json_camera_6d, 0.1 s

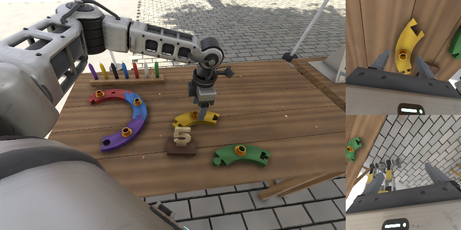R 439 133 110, 0 64 77, 85 40 -33, 110. L 92 -23 535, 0 64 77, 12 76 -63, 72. Base. Head 31 50. Camera 457, 0 -64 -77
{"right": {"position": [0.439, 0.133, 0.110], "rotation": [0.521, -0.657, 0.545, 0.854, 0.401, -0.333], "gripper": 0.110}, "left": {"position": [0.092, -0.023, 0.535], "rotation": [0.993, -0.088, 0.075, 0.116, 0.764, -0.635], "gripper": 0.072}, "base": [0.000, 0.000, 0.000], "head": [0.547, 0.878]}

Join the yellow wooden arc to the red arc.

{"right": {"position": [0.439, 0.133, 0.110], "rotation": [0.521, -0.657, 0.545, 0.854, 0.401, -0.333], "gripper": 0.110}, "left": {"position": [0.092, -0.006, 0.555], "rotation": [0.993, -0.091, 0.078, 0.120, 0.764, -0.635], "gripper": 0.072}, "base": [0.000, 0.000, 0.000], "head": [0.547, 0.878]}
